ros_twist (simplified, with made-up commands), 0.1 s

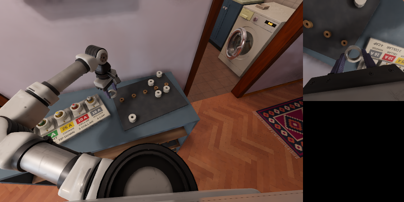R 685 184 922, -1 0 -100, -89 45 1, 50. Base. Camera 244 -5 1421, 60 -4 -80, -6 -100 0

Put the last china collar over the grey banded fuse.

twist: {linear: {x: 0.011, y: 0.236, z: 0.000}, angular: {x: 0.00, y: 0.00, z: 0.00}}
gripper: {position: 0.042}
cmd_vel: {linear: {x: 0.000, y: 0.000}, angular: {z: 0.00}}
